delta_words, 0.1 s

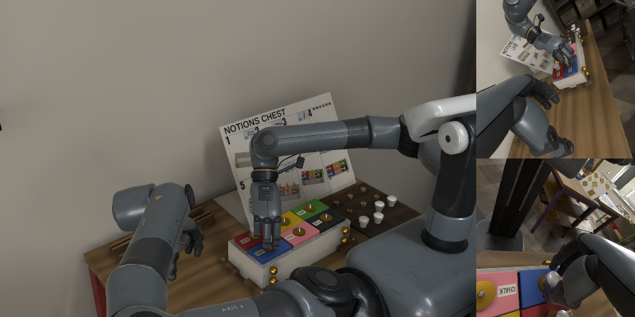R 76 817 1033, -1 100 0, -1 0 -100, 29, tips 17 24 124, 26 69 125, 6 70 125, -13 40 66. L -113 727 845, 0 100 1, -43 0 -90, 66, tips 17 -6 124, 27 -88 125, 6 -88 125, -13 -40 67. Base. Camera 936, 0 50 87, 100 0 0

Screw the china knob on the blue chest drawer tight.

R away 1 tipaway 0 close 1t500501500i500498500m500498500r500500500 L right 1 open 1t500500500i501499500r500500500 B500500500
